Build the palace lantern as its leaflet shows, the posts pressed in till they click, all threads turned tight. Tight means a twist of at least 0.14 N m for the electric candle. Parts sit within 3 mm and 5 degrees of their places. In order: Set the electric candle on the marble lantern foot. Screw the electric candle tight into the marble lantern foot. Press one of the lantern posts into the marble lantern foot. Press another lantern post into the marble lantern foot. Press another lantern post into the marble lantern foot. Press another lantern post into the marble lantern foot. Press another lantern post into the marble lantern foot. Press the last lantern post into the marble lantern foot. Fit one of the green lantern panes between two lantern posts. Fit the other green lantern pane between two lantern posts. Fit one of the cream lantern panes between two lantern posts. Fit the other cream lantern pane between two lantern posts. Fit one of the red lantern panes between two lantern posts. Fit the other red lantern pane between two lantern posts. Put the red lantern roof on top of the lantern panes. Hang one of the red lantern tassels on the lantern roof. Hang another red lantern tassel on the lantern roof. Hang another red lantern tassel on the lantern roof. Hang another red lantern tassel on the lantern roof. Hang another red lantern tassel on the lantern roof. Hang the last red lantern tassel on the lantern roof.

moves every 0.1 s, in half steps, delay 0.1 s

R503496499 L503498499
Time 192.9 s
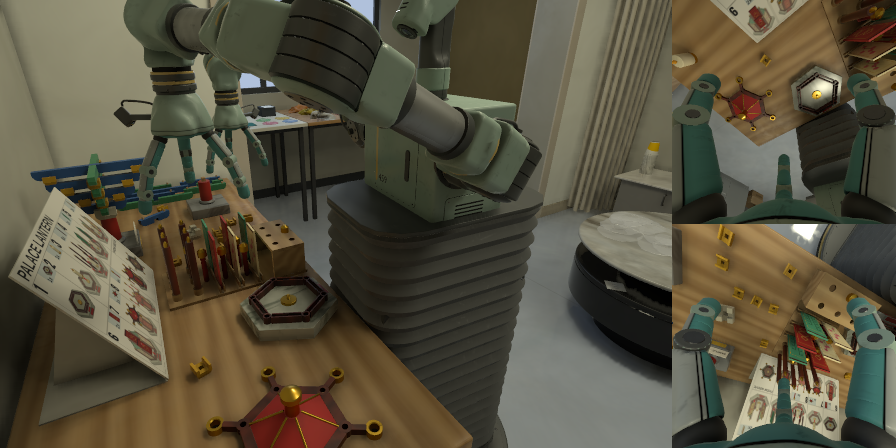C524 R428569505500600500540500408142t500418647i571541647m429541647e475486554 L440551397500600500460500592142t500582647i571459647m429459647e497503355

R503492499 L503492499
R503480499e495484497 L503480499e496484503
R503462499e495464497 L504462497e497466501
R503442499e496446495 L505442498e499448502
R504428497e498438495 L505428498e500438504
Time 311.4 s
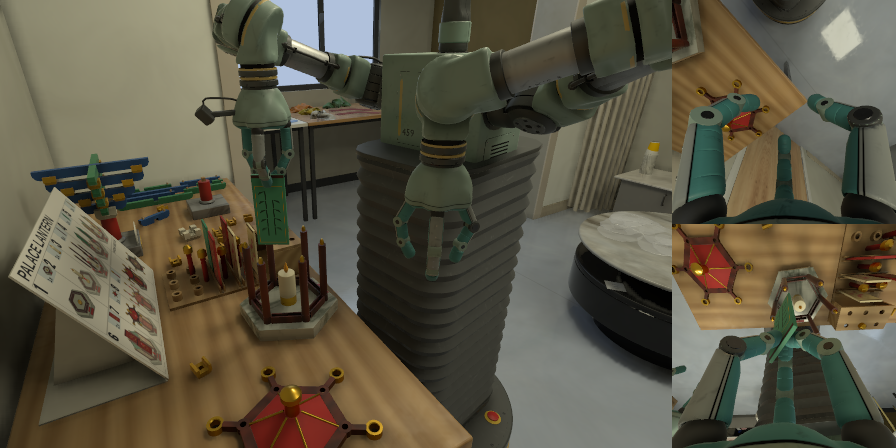C524 R469552408500600501504499600000t500490645i506504644m496504645e449492478 L534574378500600500596500527062t500539647i533480647m466481647e593490350

R511620477
R504632496
R503634503
R501622504
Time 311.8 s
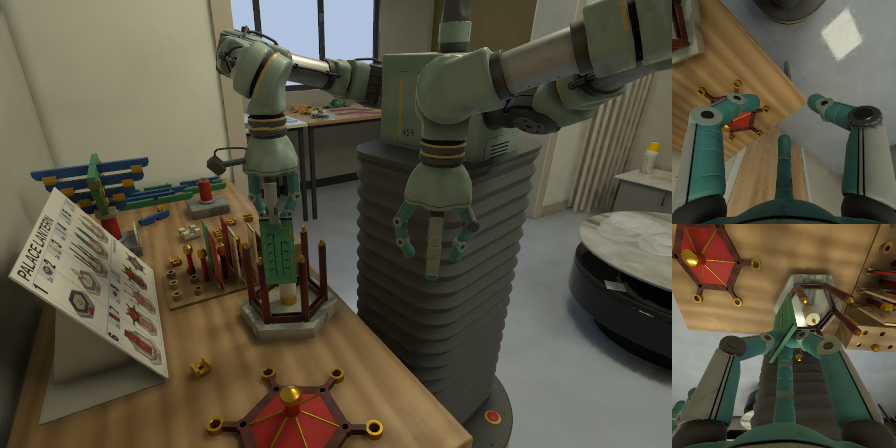C524 R471571404500600501494499600000t500490645i506504644m496504645e450503471 L533574378500600500596500527062t500539647i533480647m466481647e593490350

R501602504
R501568504
hold
hold
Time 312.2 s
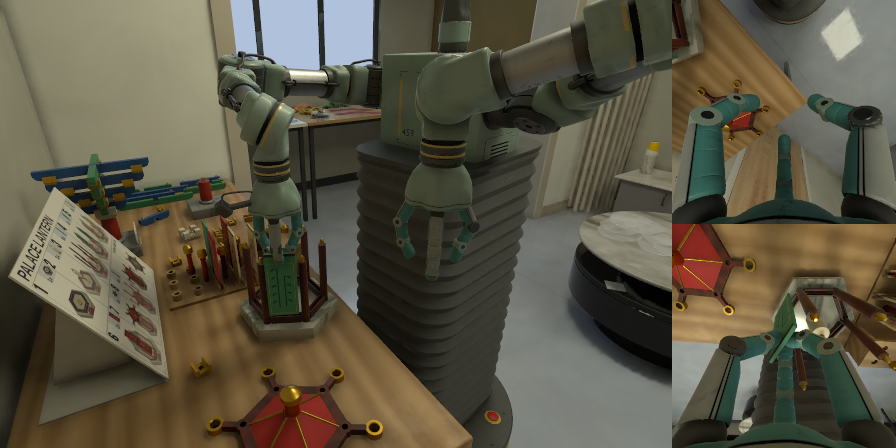C524 R471587404500600500494500600000t500490645i506504644m496504645e448514469 L533574378500600500596500527062t500539647i533480647m466481647e593490350

hold
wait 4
R499496504
hold
hold
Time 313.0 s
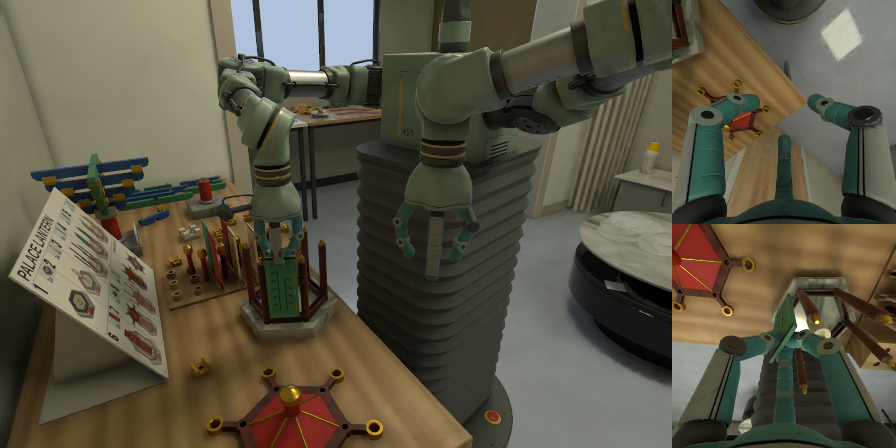C524 R471588404500600500495500600000t500490645i506504644m496504645e448516469 L533574378500600500596500527062t500539647i533480647m466481647e593490350

R499500513501502499500
R500502520
R499504527501504499500
R499506530
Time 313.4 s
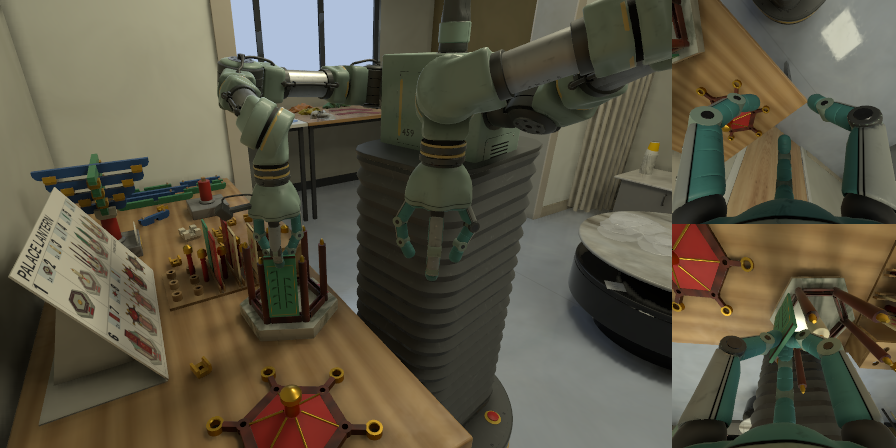C524 R471588405500600501495499600000t500490645i506504644m496504645e447516470 L533574378500600500596500527062t500539647i533480647m466481647e593490350

R499506527
R499508521
R500510514
R500516508
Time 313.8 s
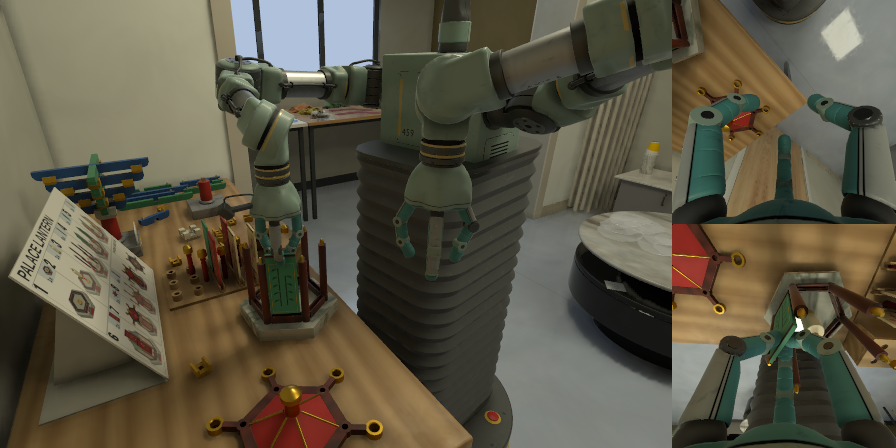C524 R471589409501600501496499600000t500490645i506504644m496504645e446516473 L533574378500600500596500527062t500539647i533480647m466481647e593490350

R501520504
R501522504
R501520504
R500516506
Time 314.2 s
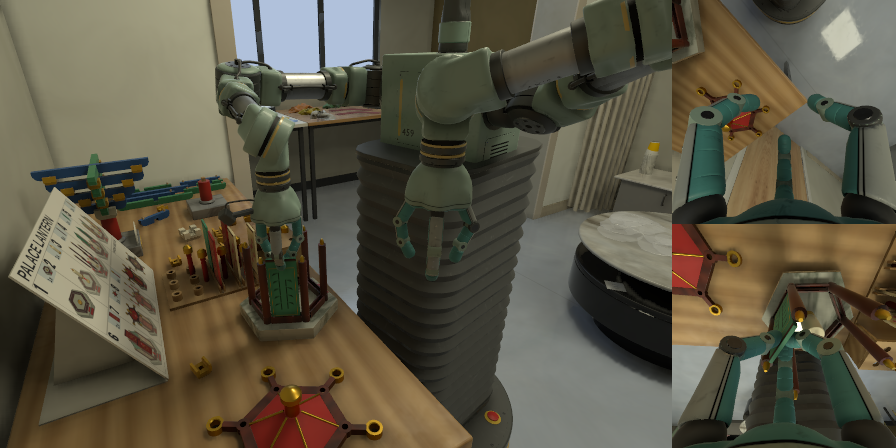C524 R471593409501600501496499600000t500490645i506504644m496504645e445518473 L533574378500600500596500527062t500539647i533480647m466481647e593490350

hold
hold
R500500503
hold
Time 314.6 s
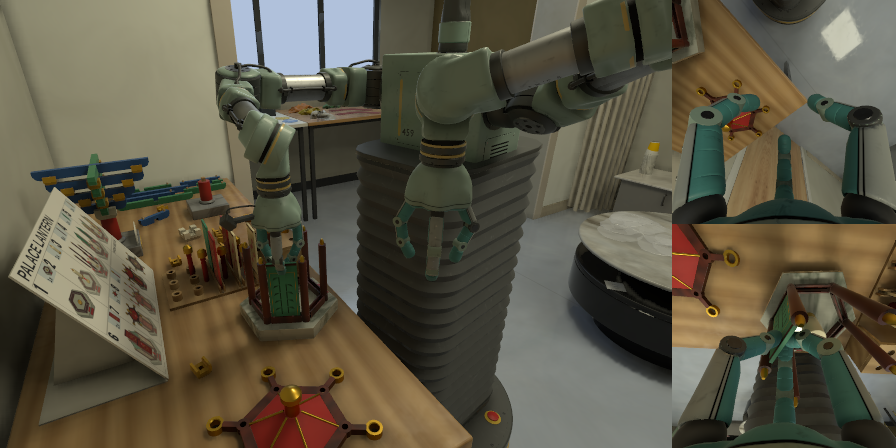C524 R470595410501600501496499600000t500490645i506504644m496504645e445520473 L533574378500600500596500527062t500539647i533480647m466481647e593490350

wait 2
Rt500521487i475485480m525484478
Rt500508496i491494494m510494494
Rt500499500i501500500m499500500
Rt500498500i502501500m498501500
Rt500497500i502501500m498501500
Rt500497499i503501499m497501499
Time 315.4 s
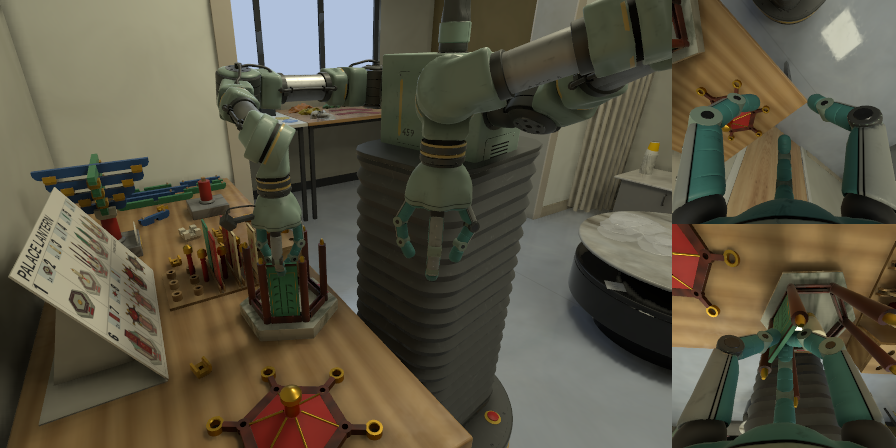C524 R470595410501600501496499600005t500487646i508506645m494506646e445520473 L533574378500600500596500527062t500539647i533480647m466481647e593490350

hold
hold
Rt500500501i503502501m495503501
Rt500499501i504502502m494502501
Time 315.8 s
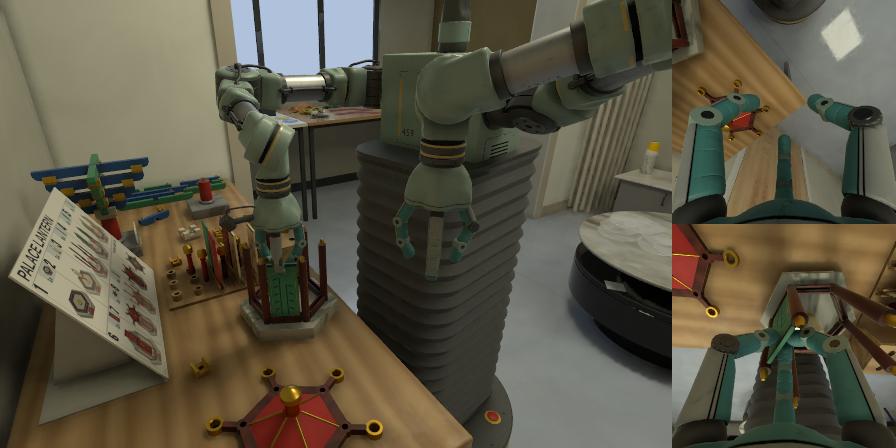C524 R470595410501600501496499600010t500484645i510506644m491506645e445520473 L533574378500600500596500527062t500539647i533480647m466481647e593490350

Rt500499501m495502501
Rt500499501m497501501
Ri502501501m498501501
hold
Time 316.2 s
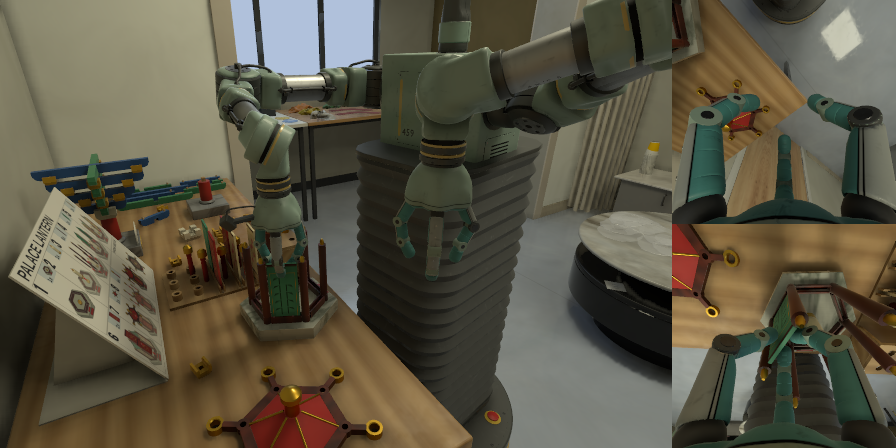C524 R470595410501600501496499600017t500483646i514508646m486509646e445520473 L533574378500600500596500527062t500539647i533480647m466481647e593490350

Rm499500500
hold
R501494504t500495500i504502500m496502500
R501490504
R500472503500502500500
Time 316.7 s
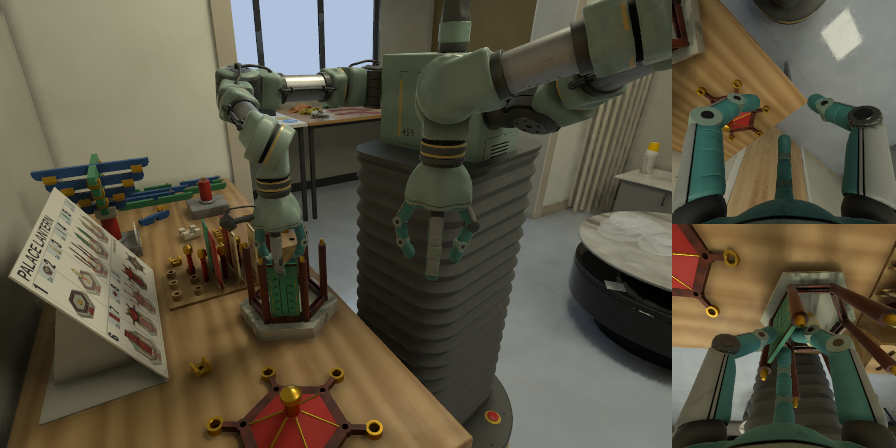C524 R470595410501600501496499600022t500481647i516510646m484510646e445520473 L533574378500600500596500527062t500539647i533480647m466481647e593490350

R500448503500504500500m498501500
R489424514500514500500
R470412536500526500500
R448422561500538500500
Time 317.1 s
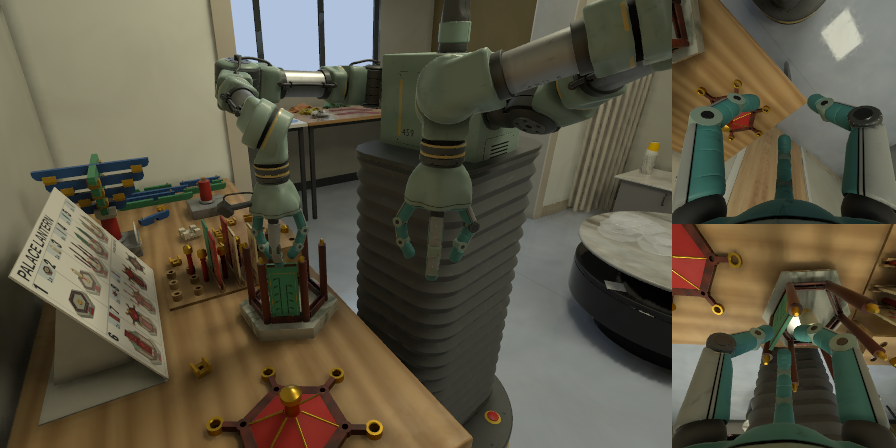C524 R470587410501600501500499600028t500478647i518511646m481511646e445516474 L533574378500600500596500527062t500539647i533480647m466481647e593490350

R428446581500544500500
R416470594500546500500
R409488601501546501500
R407494602501546501500
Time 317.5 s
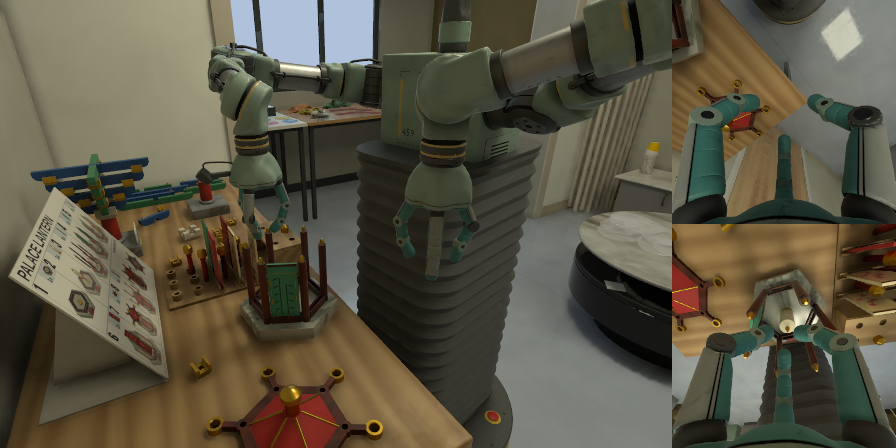C524 R459579422501600501523499597028t500478647i519511646m481511646e440510487 L533574378500600500596500527062t500539647i533480647m466481647e593490350

R409496604501548501500
R409498604500548500500
R409498604500548500500
R406498604500546500500
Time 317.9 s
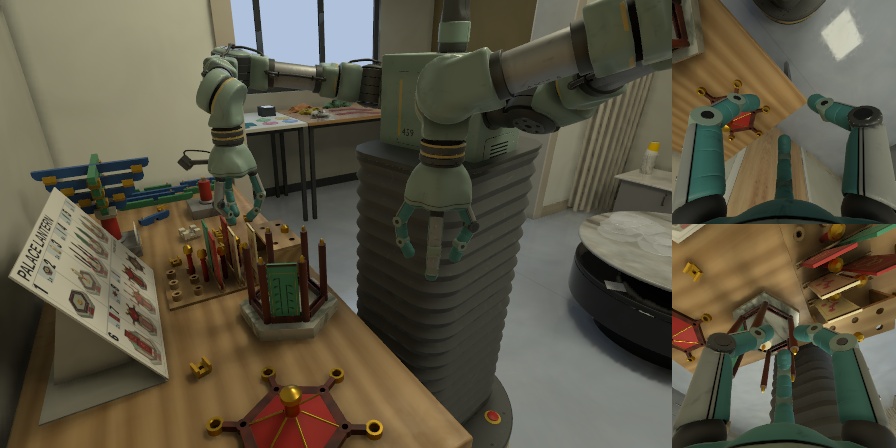C524 R444579438500600501547499588028t500478647i519511646m481511646e435510505 L533574378500600500596500527062t500539647i533480647m466481647e593490350

R407498602500546503500
R407498602500546503500
R409498601500548503500
R411512598500548500500
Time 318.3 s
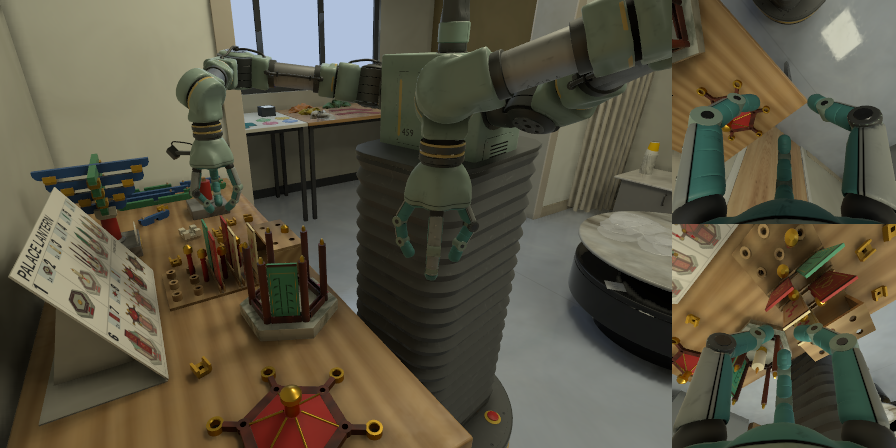C524 R429579454500600500568500573028t500478647i519511646m481511646e434511522 L533574378500600500596500527062t500539647i533480647m466481647e593490350

R417532592500548500500
R434556575500542500500
R458568551501534501500
R480562526501522501500
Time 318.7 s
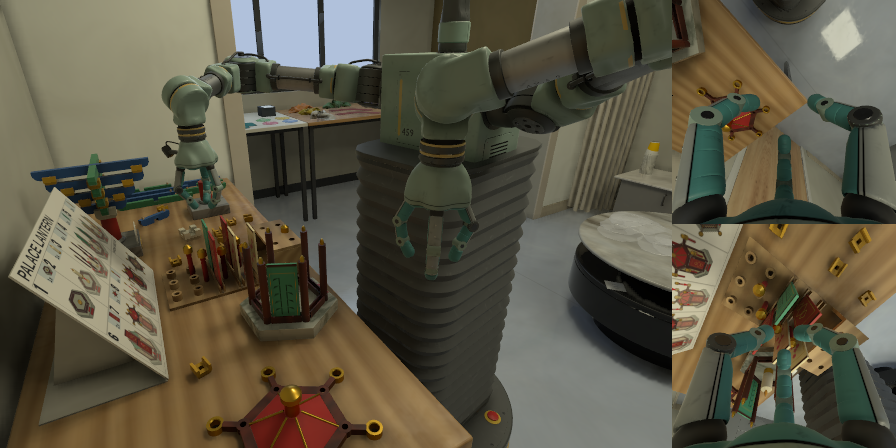C524 R416584467500600500584500554028t500478647i519511646m481511646e435515534 L533574378500600500596500527062t500539647i533480647m466481647e593490350

R494540509
hold
R503502500499502501500
hold
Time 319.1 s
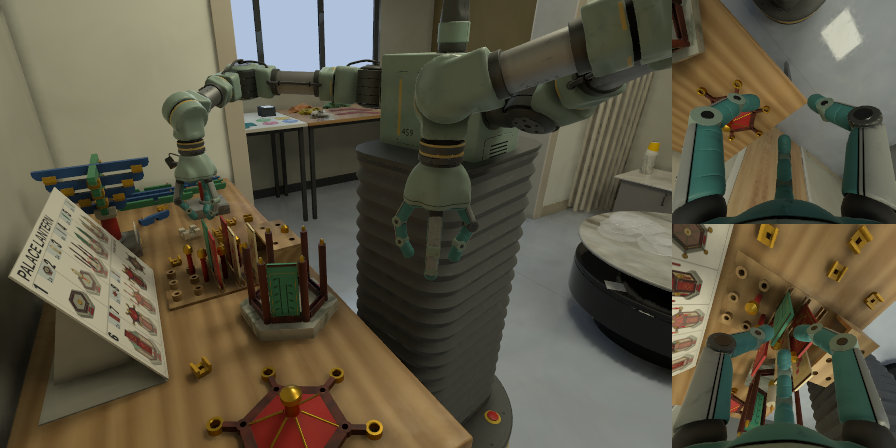C524 R414591469500600501588500548028t500478647i519511646m481511646e435519536 L533574378500600500596500527062t500539647i533480647m466481647e593490350

hold
hold
R501498501
hold
hold
R503498500
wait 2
R504522499t500505500i496498500m504497500
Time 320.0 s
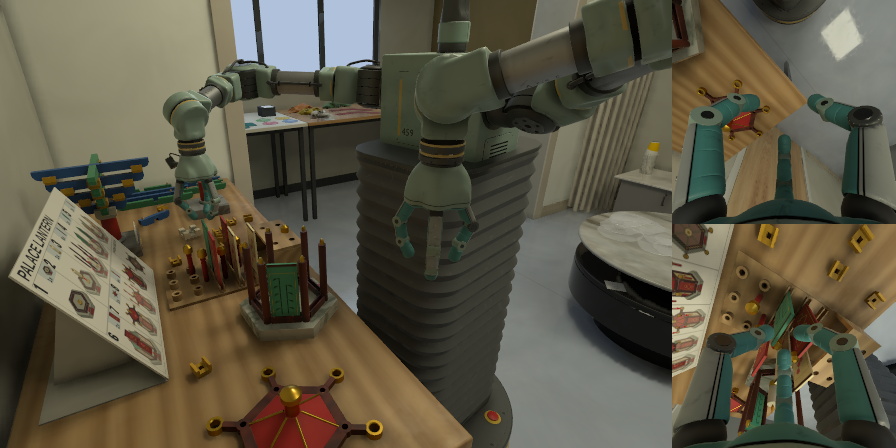C524 R414591469500600500588500547028t500478647i519511646m481511646e435520536 L533574378500600500596500527062t500539647i533480647m466481647e593490350

R504544499
R506552500t500505500i496498500
R503540500t500505500i496498500m504498500
R501522501t500505500i496498500m504498500
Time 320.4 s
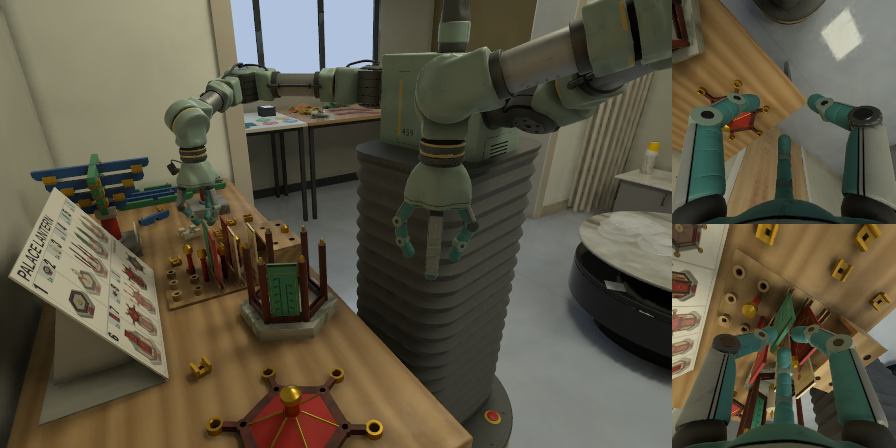C524 R415596469500600500588500547019t500483647i515509646m484509647e434522535 L533574378500600500596500527062t500539647i533480647m466481647e593490350

R501508501t500505500i496497500m504498500
Rt500505500i496497500m505498500
Rt500503500i496497500m505497500
Rt500500499i500499500m505497500
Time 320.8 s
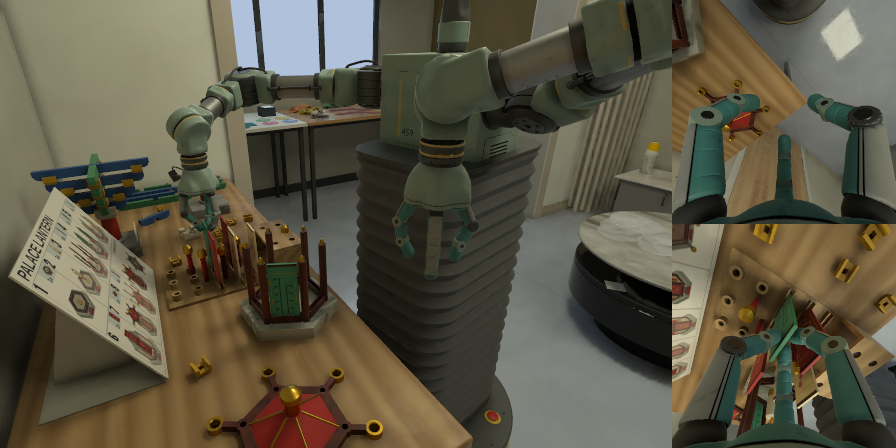C524 R415599469500600500588500547010t500488647i511507647m488507647e434524535 L533574378500600500596500527062t500539647i533480647m466481647e593490350

Ri501500499m505496499
Rt500500499m506496499
R503494500t500509497i491494496m508495495
R503476500t500521489i477486485m520487484
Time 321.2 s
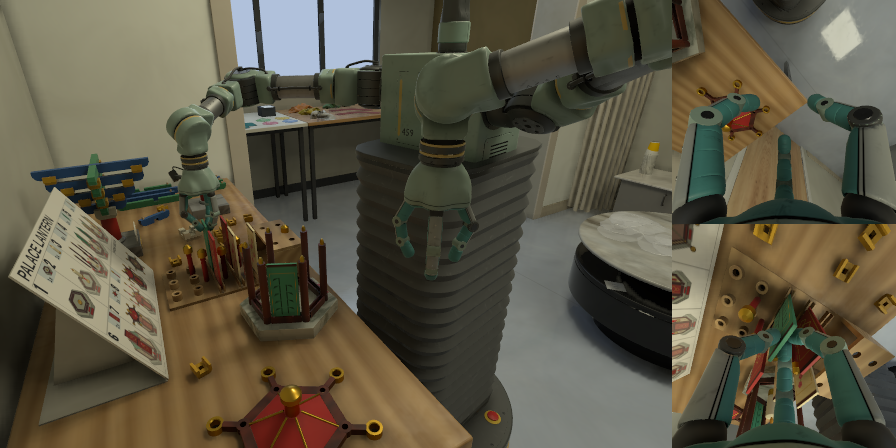C524 R415599469500600500588500547007t500487647i511506646m493505647e434524535 L533574378500600500596500527062t500539647i533480647m466481647e593490350

R503456500t500530480i467481472m529481470
R501438501t500531478i468480469m531479467
R501428501t500530479i468480469m531480467
R501424501t500529479
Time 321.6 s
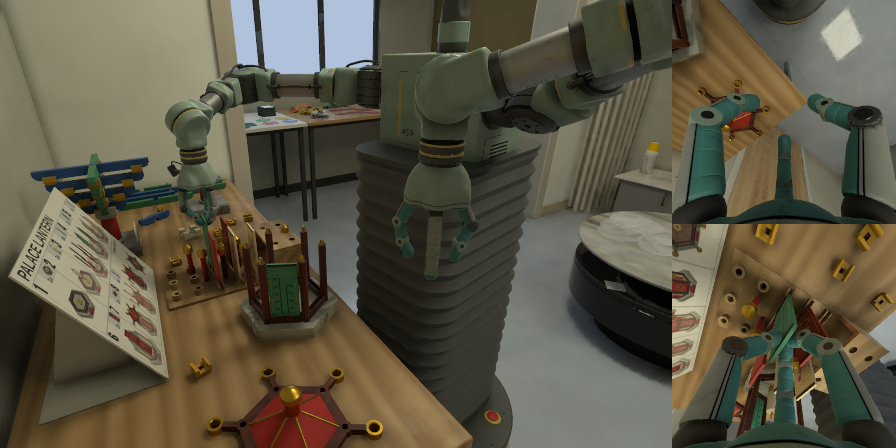C524 R415595469500600500588500547000t500490646i506505645m496505645e434522536 L533574378500600500596500527062t500539647i533480647m466481647e593490350

R503422500
R503424500
R503422500
R501412501
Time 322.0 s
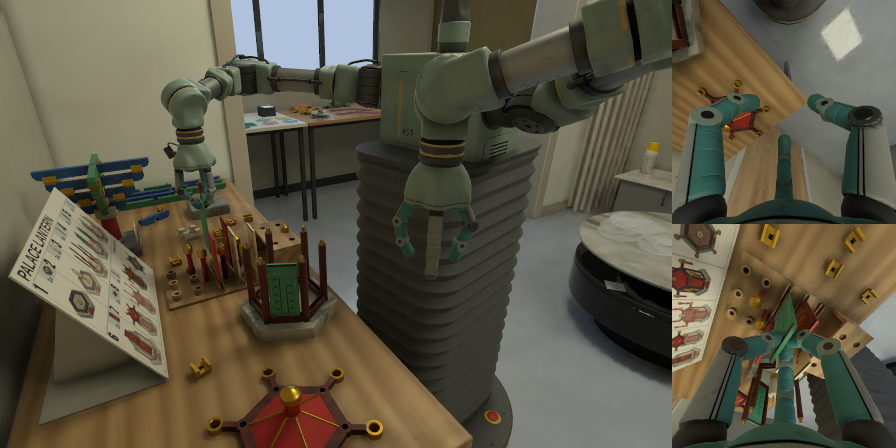C524 R415583469500600500588500547000t500490646i506505645m496505645e435516537 L533574378500600500596500527062t500539647i533480647m466481647e593490350

R504400499501502499500
R517400486501514499500
R535410470500528500500
R556436449500540500500
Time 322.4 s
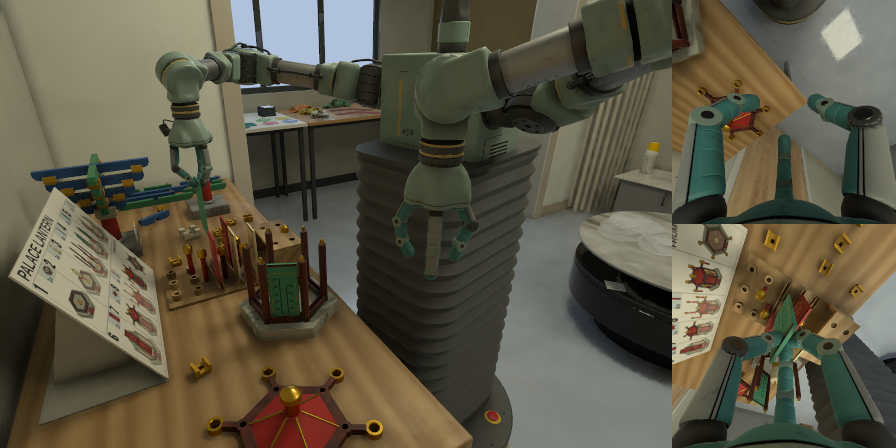C524 R415569469500600500589500546000t500490646i506505645m496505645e436509536 L533574378500600500596500527062t500539647i533480647m466481647e593490350

R570462435500546500500
R580484425500548500500
R584496423500548500500
R586504422500548500500
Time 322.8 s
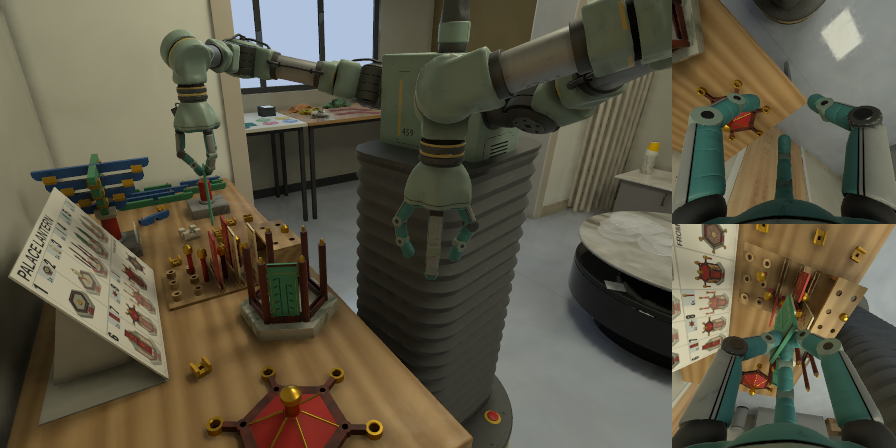C524 R424561460500600500597500525000t500490646i506505645m496505645e435505529 L533574378500600500596500527062t500539647i533480647m466481647e593490350

R587508423500548500500
R584518423500548500500
R582530426500548500500
R575550433500548500500
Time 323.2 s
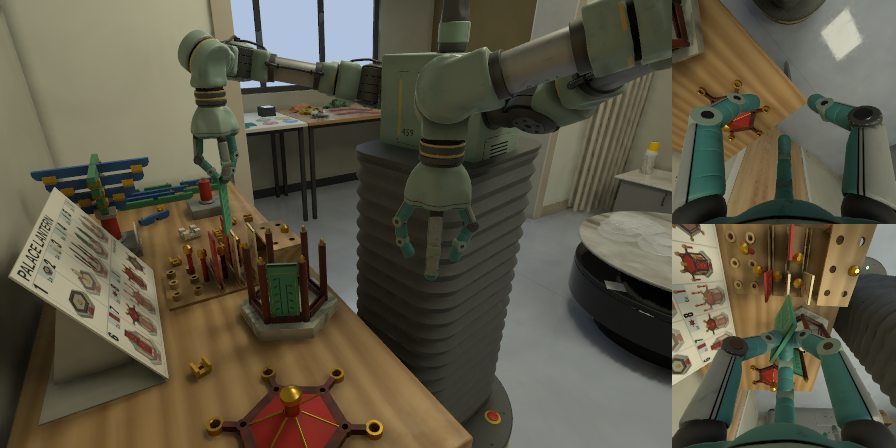C524 R438563447500600501600500499000t500490646i506505645m496505645e435507517 L533574378500600500596500527062t500539647i533480647m466481647e593490350

R566566442499548499500
R552584456499550499500
R537594469499548499500
R523596483500538500500
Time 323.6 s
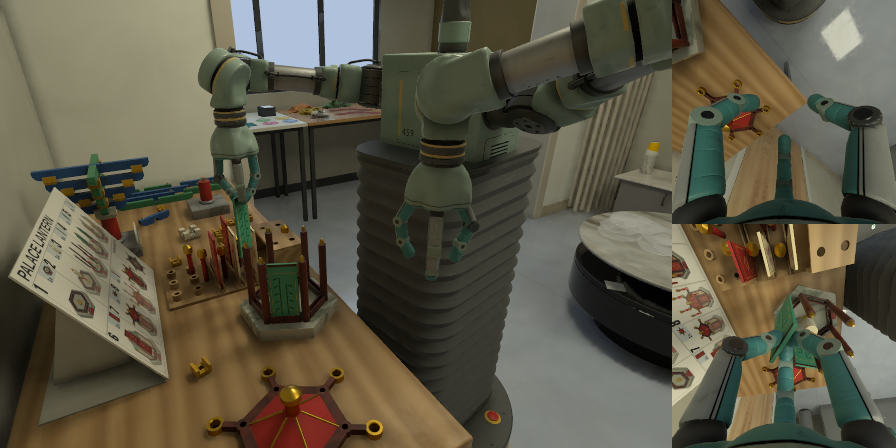C524 R448572437500600501596500473000t500490646i506505645m496505645e434514506 L533574378500600500596500527062t500539647i533480647m466481647e593490350

R511588494499526501500
R506560500499514501500
hold
hold
